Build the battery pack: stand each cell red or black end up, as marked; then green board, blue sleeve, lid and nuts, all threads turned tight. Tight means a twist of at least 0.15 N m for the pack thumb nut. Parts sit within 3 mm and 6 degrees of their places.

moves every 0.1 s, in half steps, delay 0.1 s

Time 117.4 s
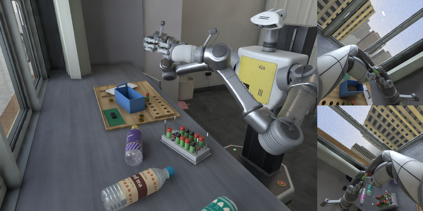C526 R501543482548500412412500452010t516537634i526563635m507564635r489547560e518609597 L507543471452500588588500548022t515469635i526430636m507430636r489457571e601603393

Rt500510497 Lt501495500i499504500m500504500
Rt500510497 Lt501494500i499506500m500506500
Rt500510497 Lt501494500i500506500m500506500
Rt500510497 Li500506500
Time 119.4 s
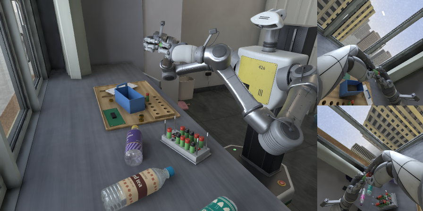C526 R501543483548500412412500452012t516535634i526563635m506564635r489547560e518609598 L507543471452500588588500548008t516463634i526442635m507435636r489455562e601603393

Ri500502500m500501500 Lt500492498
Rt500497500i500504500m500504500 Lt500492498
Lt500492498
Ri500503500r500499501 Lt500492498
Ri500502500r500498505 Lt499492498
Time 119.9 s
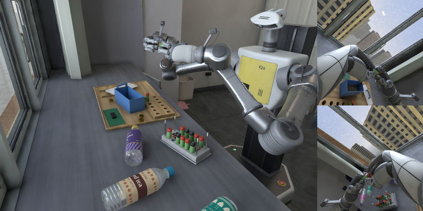C526 R501543483548500412412500452018t516533634i526567635m506568635r489547560e518609598 L507543471452500588588500548008t516463634i526442635m507435636r489454561e601603393

R504498501r500497507 Lt499492498
R504498503m500501500r500497507 Lt499492498
R498500512r500499506 L506502491498500500500t499491498e511490488
R489502526504500503500 L513506476493498496500t499491498
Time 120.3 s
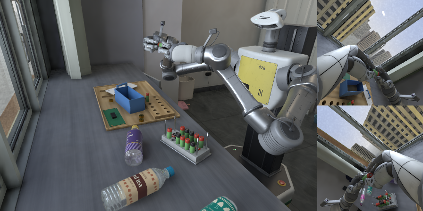C526 R501543483548500412412500452020t516532634i526569635m506569635r489544567e518609598 L507543471452500588588500548008t516463634i526442635m507435636r489454561e601603393

R485512536511502504500t500499500 L515516464485498491500t499492498
R487528536523506507500r500500501 L512526462479498484500t499492497
R490540531531508508500 L510532461473496480500t499492497i500501500
R493544525535508509500m501500500 L510534461469496480500t499492498
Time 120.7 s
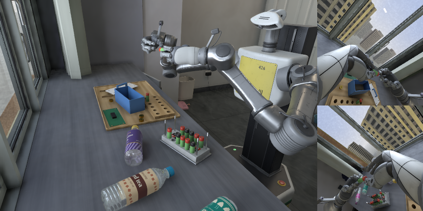C526 R497547489545509411411502454021t515532634i526569635m506570635r489544571e520605606 L509548464451511587587498549008t516463635i526442635m507435636r489454561e608596386

R493546523537508509500 L508536461467496479500t499492498
R494544521537508509500 L507536463470496478500t499492498
R492544521535508509500 L507534465470496478500t499491497
R491544523535508511500 L505534462469496480500t499491497
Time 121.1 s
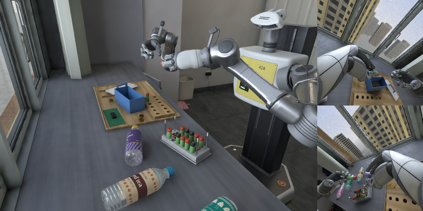C526 R495558495539534415408507461022t515531634i526569635m507570635r489543571e522596614 L510557456452537580585497552008t516463635i526442635m507435636r489454561e615583380

R493546523537508511500 L505536464469498480500t499492497
R494544521537508509500 L505536464469496480500t498492498
R494544519535510509500 L507536465467496479500t498492498
R494546519535510511500 L505536464468496477500t498492498
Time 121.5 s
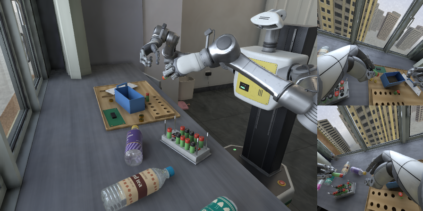C526 R493569500531558424405509469022t515531634i526569635m507570635r489543571e523588618 L511566448458560568583496555008t516463634i526442635m507435636r489454561e618573378

R494546519537508509500 L505536464470496478500t498491498e495464505
R492546521537508509500 L505536466469496480500t498491498e493468507
R494546519535508509500 L505538466469496480500t498491497e490472508
R494548519535508509500 L505538466469496480500t498492497
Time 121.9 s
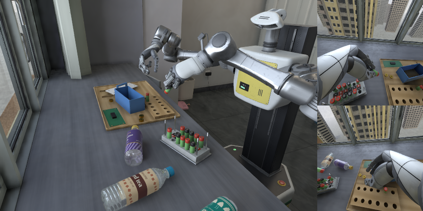C526 R490581505521577440403510478022t515531634i526569635m507570635r489543571e522582618 L512575440468580551581496559008t516463635i526442635m507435636r489454561e618565379

R494548519535508511500 L505538466469496480500t498492497
R494548519535508511500 L505538466469496480500t498491497
R493548517537508509500 L504538468469496480500t498491497r500500499
R493548517537508509500 L504538468469496480500t498491497
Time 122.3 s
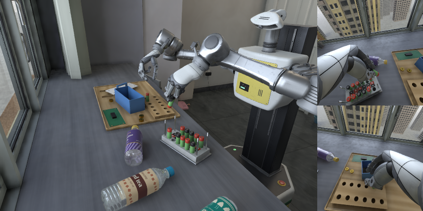C526 R488592510512591461401507486022t515531634i526569635m507570635r489543571e521580615 L513584431480593530579497562008t516463634i526442635m507435636r489454561e615561381

R493548517535508509500 L505544466469496480500t498490497i499502499m500508497
R495548517535508509500 L504552468469496480500t498489497
R495554515533508509500 L503560472475496483500t498488497
R495560515529508510500 L502568480482498488500t498492498i500501500m500507497
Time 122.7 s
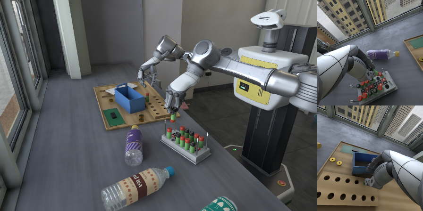C526 R486603515505599485400504494022t515531634i526569635m507570635r489543571e517581609 L514595423494599508577499564008t516463634i525442635m507435636r489454560e610560384

R498560510519504506500 L502566488491500494500t498492498e489528502
R501548504510502502500 L503550496t497492497e496522499
R502528500 L504528501t498492497m499507497
R502512500 Lt498492497
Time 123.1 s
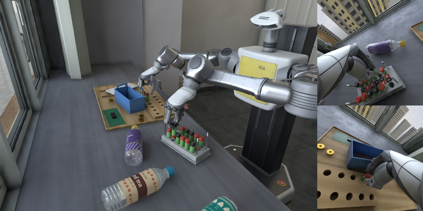C526 R484617518501600500400501498022t515531634i526569635m507570635r489543571e516586606 L515609420500600500576500565008t516463634i526442635m508435636r489454560e608565384

R502500500 Lt498492497
L502498500t497492498
Lt497492498
Lt497492498r500500501
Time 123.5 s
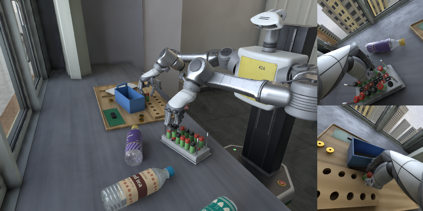C526 R484617518500600500400500498022t515531634i526569635m507570635r489543571e516586606 L515610420500600500576500565008t516463634i526442635m507435636r489454560e608565384

L502498500498500500500t497492497
L499500504496500497500t497492497
L496502507495500497500t497492497
L497504505t497492498
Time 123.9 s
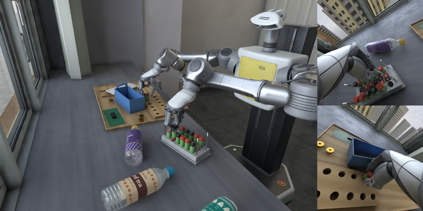C526 R484617518500600500400500498022t515531634i526569635m507570635r489543571e516586606 L514610421501600499576500565008t516463634i526442635m507435636r489454561e606565386

L500504500t497492498
L502504498t497492498
L504506501t497492498
L504510501t497492498
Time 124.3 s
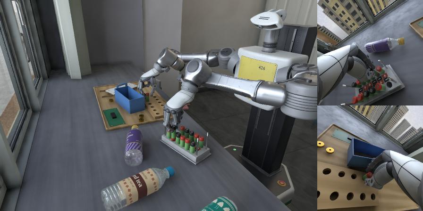C526 R484617518500600500400500498022t515531634i526569635m507570635r489543571e516586606 L514611421501600497576501565008t516463634i526442635m507435636r489454561e606566386

L502514500t497492497
L502516500t497492497
L502518500t497492498
L502514500t497492498
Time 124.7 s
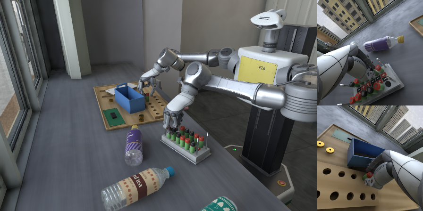C526 R484617518500600500400500498022t515531634i526569635m507570635r489543571e516586606 L514614421502600497576501565008t516463634i526442635m507435636r489454561e606567386

L502510500t497492498
Lt497492497m500507497
Lt497491497r500500499
L502500500t497491497
